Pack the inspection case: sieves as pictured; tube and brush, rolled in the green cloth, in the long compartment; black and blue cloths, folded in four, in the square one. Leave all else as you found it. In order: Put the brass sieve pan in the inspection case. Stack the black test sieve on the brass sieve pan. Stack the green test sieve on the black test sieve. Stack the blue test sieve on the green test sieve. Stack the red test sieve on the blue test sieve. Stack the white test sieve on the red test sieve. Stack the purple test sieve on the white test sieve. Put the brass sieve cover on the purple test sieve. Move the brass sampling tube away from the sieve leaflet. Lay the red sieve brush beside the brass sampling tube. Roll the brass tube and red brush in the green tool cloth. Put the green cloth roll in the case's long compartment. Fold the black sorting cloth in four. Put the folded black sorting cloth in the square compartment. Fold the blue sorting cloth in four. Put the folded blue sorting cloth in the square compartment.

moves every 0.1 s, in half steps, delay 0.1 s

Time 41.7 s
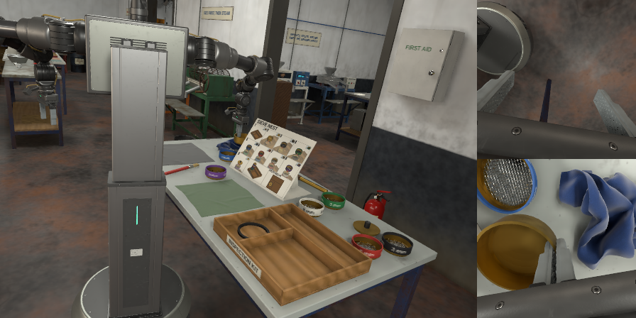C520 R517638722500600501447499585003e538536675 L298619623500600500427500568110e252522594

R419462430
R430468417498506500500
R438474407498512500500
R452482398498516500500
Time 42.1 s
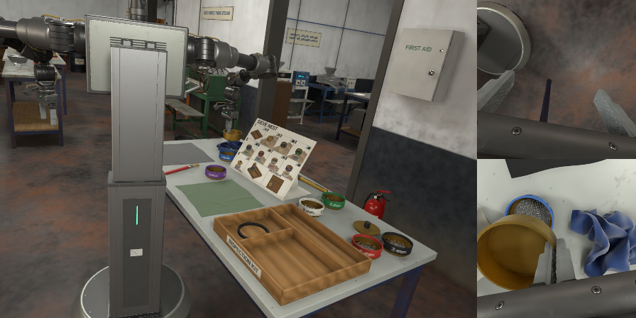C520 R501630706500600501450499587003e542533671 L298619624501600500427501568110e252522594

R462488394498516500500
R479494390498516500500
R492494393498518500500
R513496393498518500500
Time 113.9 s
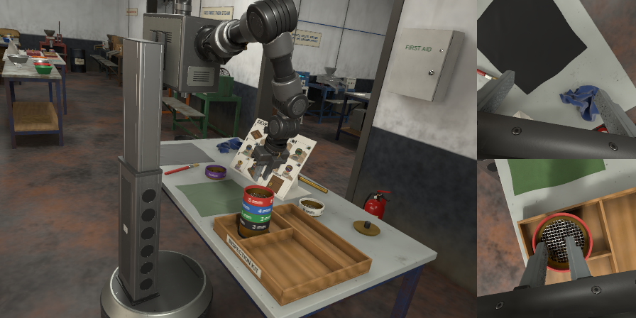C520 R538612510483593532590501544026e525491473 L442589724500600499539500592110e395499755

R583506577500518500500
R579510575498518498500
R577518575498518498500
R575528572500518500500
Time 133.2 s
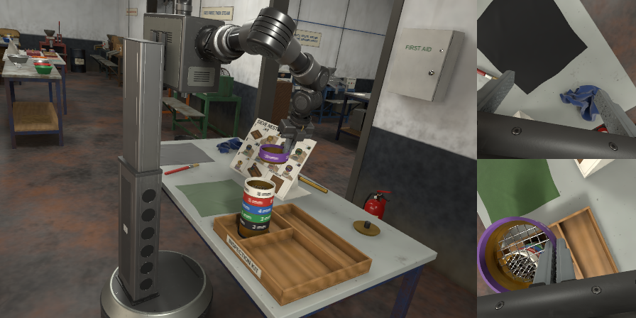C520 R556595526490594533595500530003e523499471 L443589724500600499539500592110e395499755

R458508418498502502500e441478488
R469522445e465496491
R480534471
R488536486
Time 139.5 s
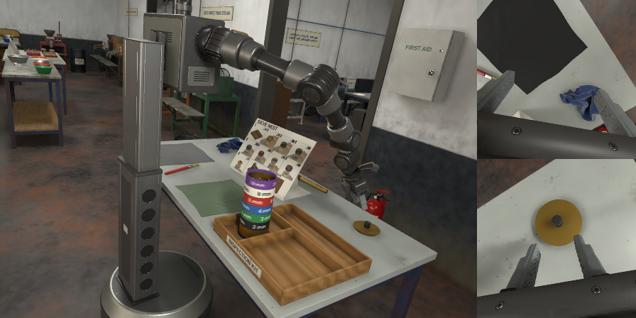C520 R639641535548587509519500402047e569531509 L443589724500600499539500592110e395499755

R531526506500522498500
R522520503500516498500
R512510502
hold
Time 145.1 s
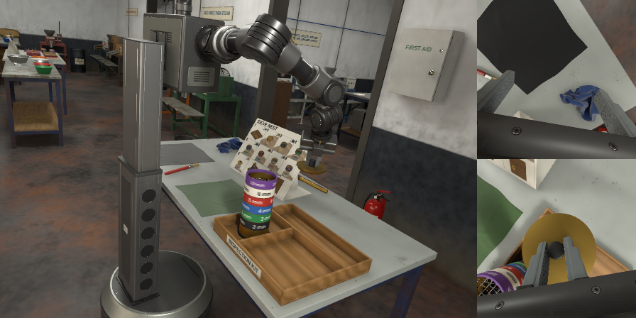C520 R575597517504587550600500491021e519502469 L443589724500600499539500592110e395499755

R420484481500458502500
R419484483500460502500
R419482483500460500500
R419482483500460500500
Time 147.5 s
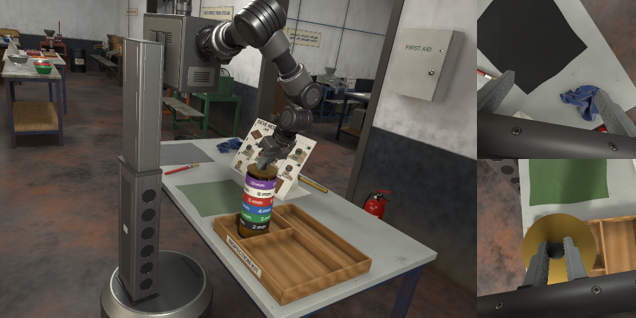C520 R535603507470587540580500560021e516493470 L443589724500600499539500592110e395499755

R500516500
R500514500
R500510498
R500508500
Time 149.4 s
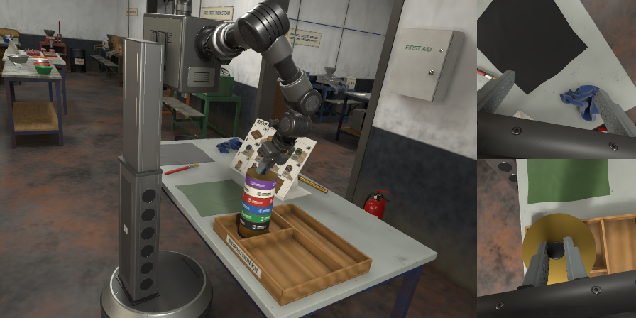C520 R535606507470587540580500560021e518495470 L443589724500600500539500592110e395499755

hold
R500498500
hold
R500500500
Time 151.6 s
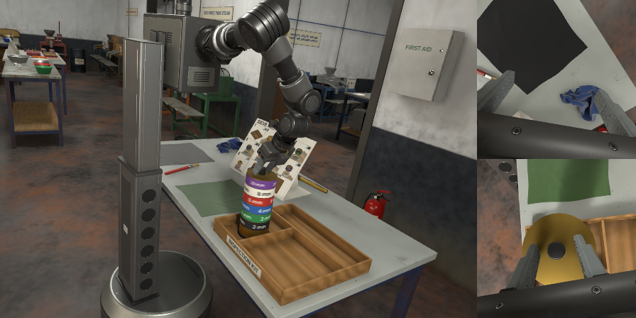C520 R535604507470587540580500560048e516493469 L443589724500600499539500592110e395499755

R521428497
R542440518
R561464542
R578486563
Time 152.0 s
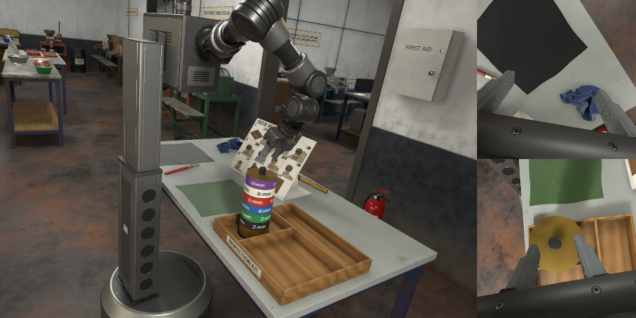C520 R540592508470587539580500560048e516489471 L442589724500600499539500592110e395499755

R587498572
R589502576e576550520
R587502576
R585502576
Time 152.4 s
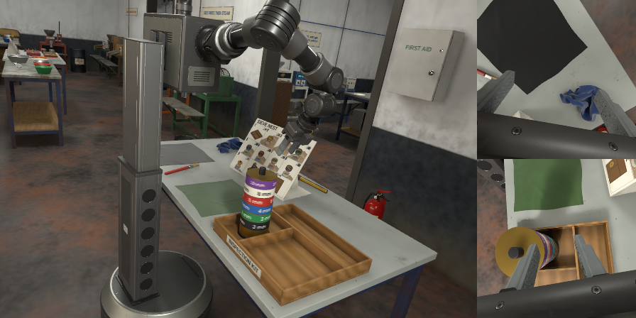C520 R557591522469587540580501560048e531498474 L443589724500600499539500592110e395499755

R583504577
R584508580502504500500
R584512580502506502500
R582516579504506503500
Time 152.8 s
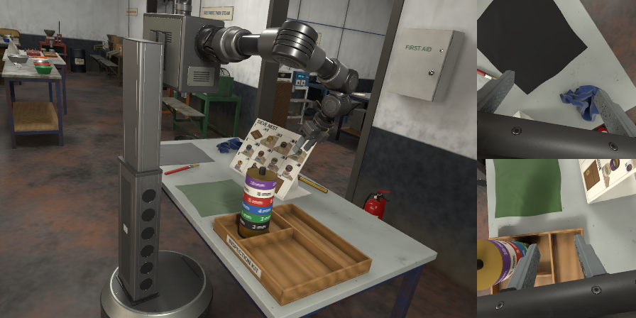C520 R572592535470586540580500560048e542505480 L442589724500600499539500592110e395499755

R582516581504506503500
R580518581504508501500
R580518583504508501497
R580520583504508501500e566546579
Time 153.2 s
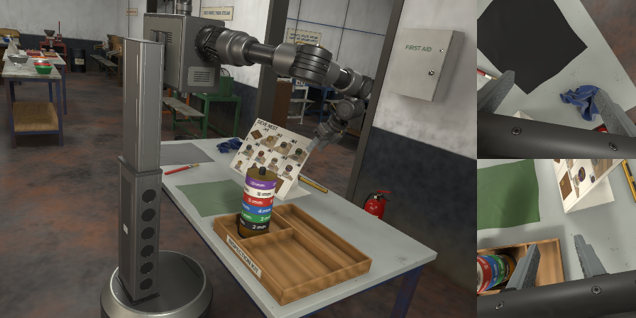C520 R590595552470585544583500555048e560519495 L443589724500600500539500592110e395499755

R580520583504508503500e567532589
R582522583502508502500e564512597
R580520581502508500500e561504601
R582520581502508500500e558500612
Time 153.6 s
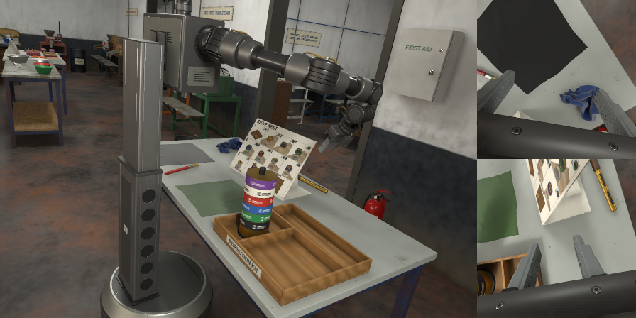C520 R603599567470583548586501552045e570523509 L443589724500600500539500592110e395499755

R578518579504508501500e553502620
R573520572504506501500e544504627
R561516560502506500500e533504617
R548514547e523502604
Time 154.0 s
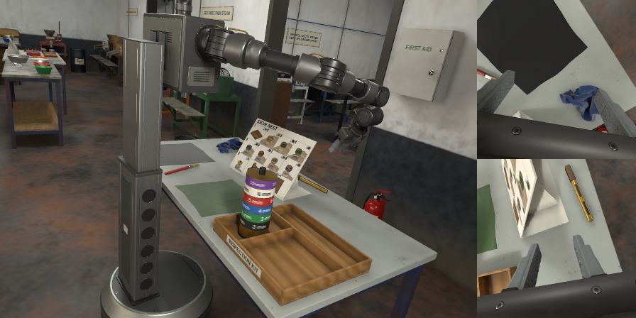C520 R618603582472581551588501548045e580524532 L443589724500600499539500592110e395499755

R534508533500504500500
R520504517
hold
hold
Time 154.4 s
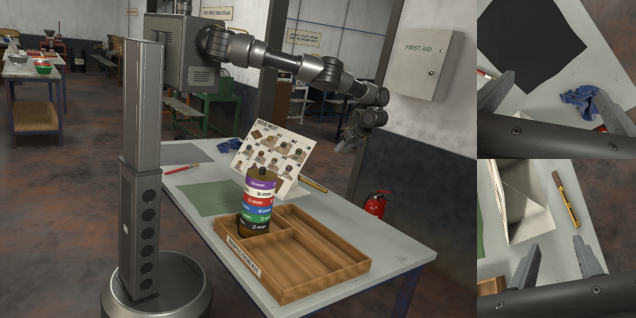C520 R626604589473581552589501546045e584524549 L443589724500600499539500592110e395499755

hold
hold
hold
R500506500e500508498 L500506500e500506500
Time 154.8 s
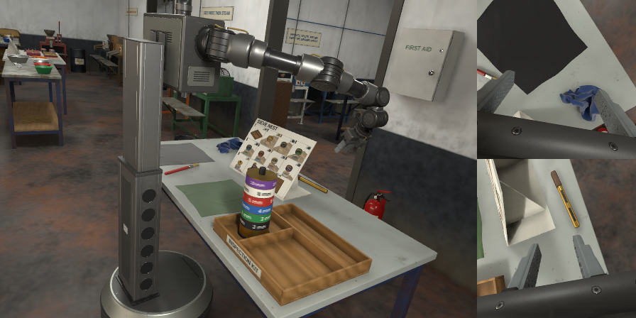C520 R626604589473581552589501545045e584524549 L443589724500600499539500592110e395499755

R500516500e500516498 L500516500e502516502
R500528500e500528500 L498528500e500530500
R500538500e500538500 L500538500e500540500
R500550500e500550502 L500550500e500550500
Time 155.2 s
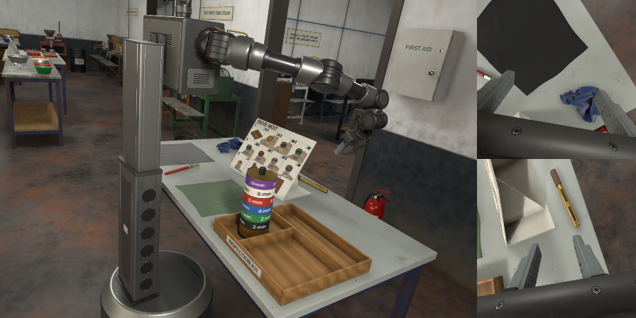C520 R626607589473581552589501545045e584527549 L443592724500600500539500592110e395502755

R500558500e499556504 L500558500e502554500
R500560500e499558504 L500560500e502556500
R500554500e500554502 L500554500e500552500
R500550500e500552500 L500550500e500552500
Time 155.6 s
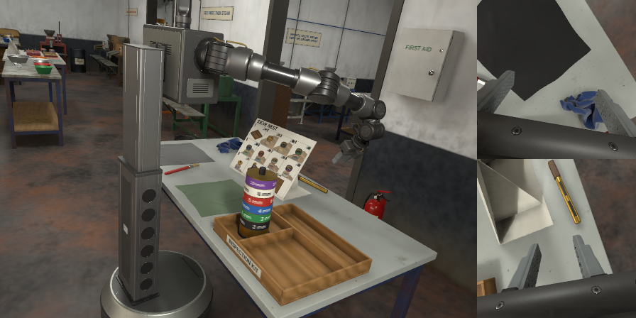C520 R626618589473581552589501545045e584538550 L443603724500600499539501592110e396512755

R500548500e500550500 L500548500e500550500
R500554500e500552500 L498554500e500552500
R500550500e500552500 L500552500e500552500
R500548500e500550498 L500550500e500550500
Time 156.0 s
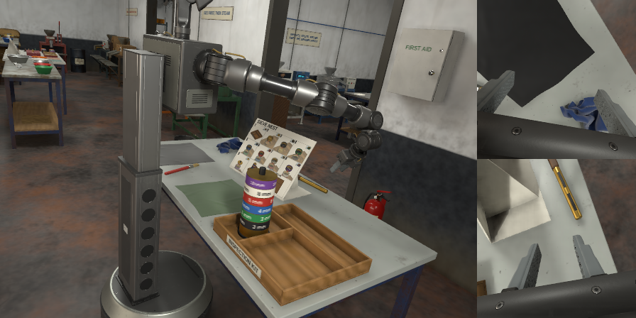C520 R626630589473581552589501545045e584550550 L442614724500600499539501592110e396525755

R500550500e500550500 L500550500e500550500
R500550500e500550500 L498548500e500550500
R500550500e500550500 L500548500e500550500
R500548500e500548498 L500548500e500548500
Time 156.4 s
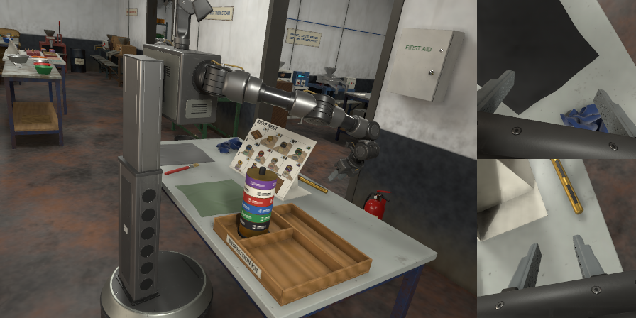C520 R626638589473581552589501545045e584558550 L443623724500600499539500592110e396532755

R500548500e500550498 L500550500e500550500
R500548500e500550500 L500548500e500550500
R500546500e500550498 L500546500e498548500
R500540500e501544496 L500540500e498544500
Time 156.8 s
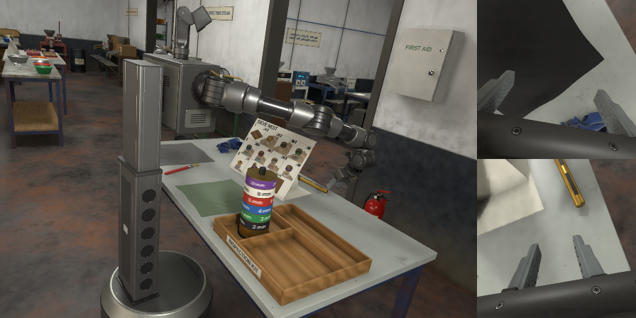C520 R626648589473581552589501545045e584567550 L443632724500600499539501592110e396542755

R500532500e501536494 L498532500e496536499
R500518500e501522496 L498520500e500522502
Re498506498 L500508500
hold
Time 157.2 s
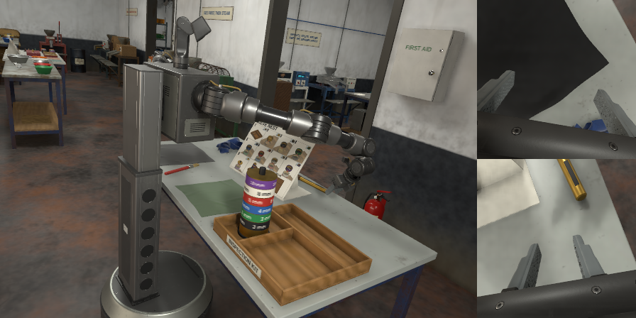C520 R626654589473581552589501545045e584574549 L442639724500600500539500592110e395549755

hold
hold
R500502500
hold
R501502510502498498500
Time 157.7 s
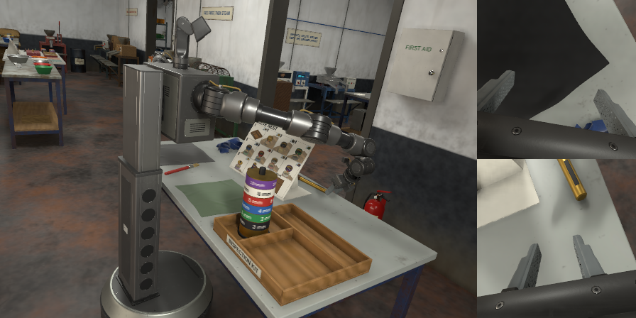C520 R626654589473581552589501545045e584574549 L443639724500600499539500592110e395549755

R503504523504496499497
R504506543508494497500
R506510559510492497500
R509512570511492495500
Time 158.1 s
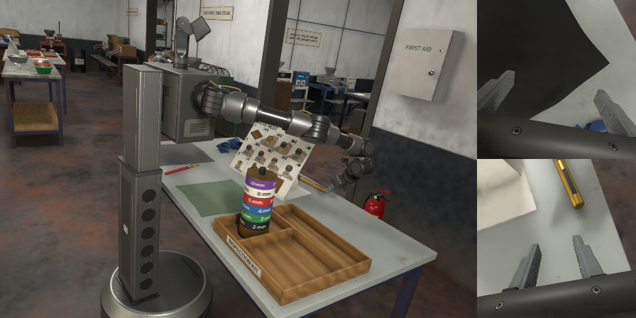C520 R627655596472579555587497549042e584576555 L443639724500600499539500592110e395549755

R509512572511490495500
R503516569511492495500
R495524566508496497500
R490530557
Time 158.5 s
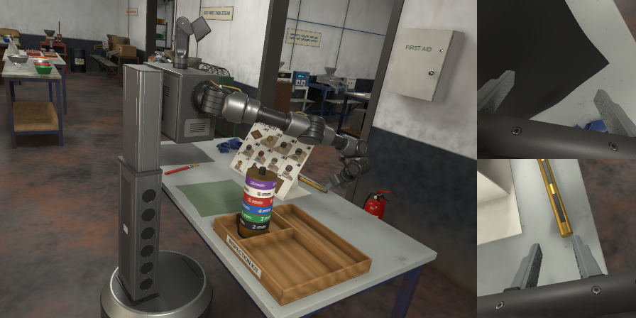C520 R628658608471576558584492553042e583579564 L443639724500600499539500592110e395549755

R488530549502500498500
R487524537
R489520525
R494510513500500500500
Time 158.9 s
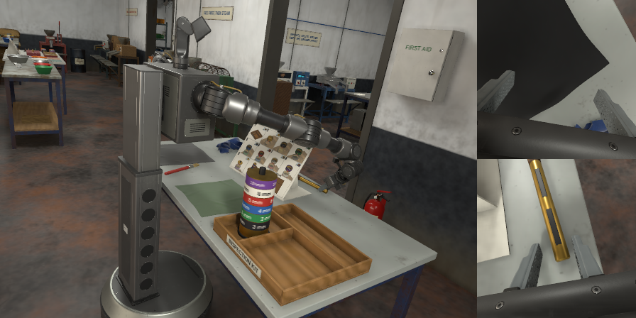C520 R625663617471576559584491553042e582584569 L443639724500600499539500592110e395549755

hold
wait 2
R500500500500500500460
R500500500500500500460
R500500500500500500460
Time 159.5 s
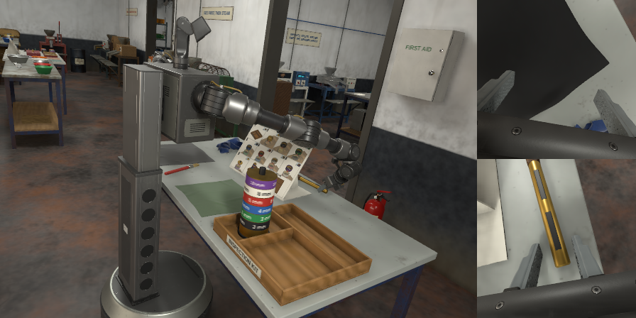C520 R625664619471576559584491553042e582585571 L443639724500600499539500592110e395549755

R500500500500500500460
hold
hold
hold
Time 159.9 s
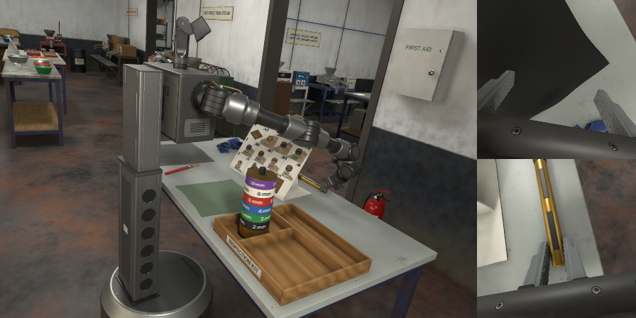C520 R625664619471576559584491553019e582585571 L443639724500600499539500592110e395549755

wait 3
R504498484
R510496467500502500500
R516496440500508500500e505498464
R516496423500512500500
R516498407500514500500
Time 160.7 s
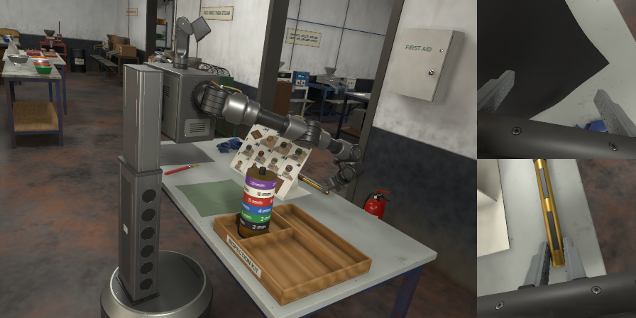C520 R627664611473576559586491550019e582584564 L443639724500600499539501592110e395549755

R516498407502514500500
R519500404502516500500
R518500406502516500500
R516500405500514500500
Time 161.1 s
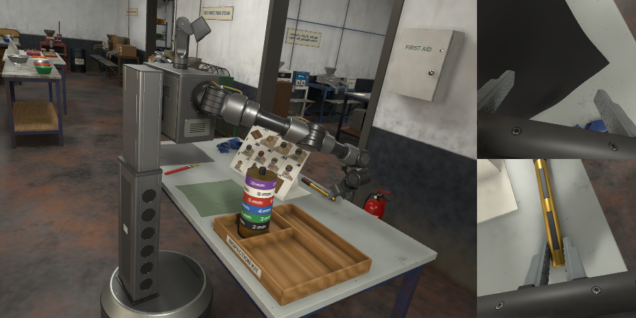C520 R631664593480576562591491541019e582584552 L443639724500600499539500592110e395549755

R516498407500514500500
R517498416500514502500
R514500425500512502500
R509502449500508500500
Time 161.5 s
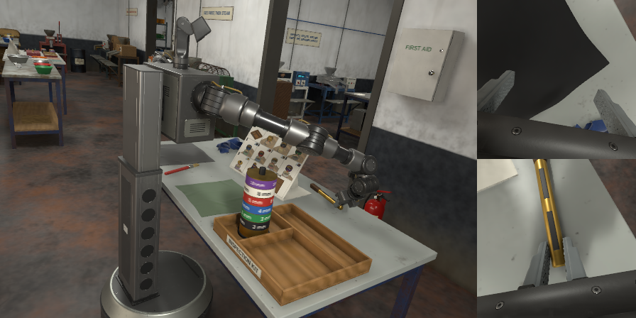C520 R634664575485576564594491533020e581585544 L443639724500600499539500592110e395549755

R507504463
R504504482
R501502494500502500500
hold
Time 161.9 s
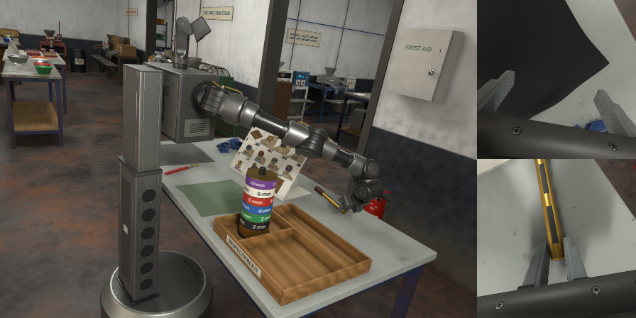C520 R635664569487576564595491530020e581585542 L442639724500600499539500592110e395549755

hold
hold
R500502500500500500527
hold
hold
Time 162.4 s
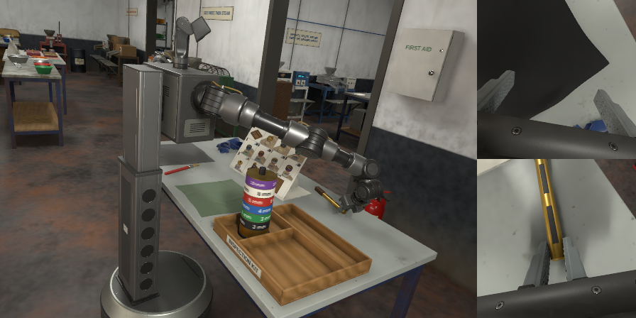C520 R635664569488576564595491529020e580585542 L442639724500600499539500592110e395549755

hold
hold
hold
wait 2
R499486506e503492504
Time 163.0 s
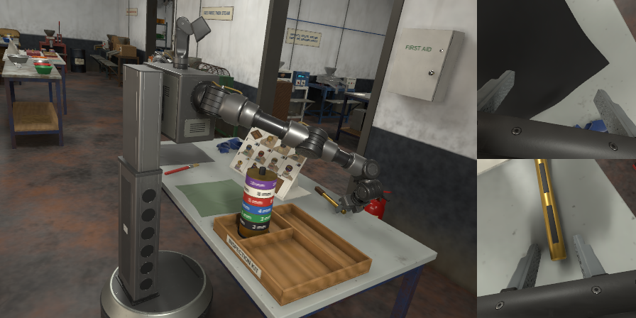C520 R635664569488576564595491529047e580586542 L443639724500600499539500592110e395549755

R496472512e504480499
R495458522498500500500
R490458527494500501500
R488470533486500500500e500470472
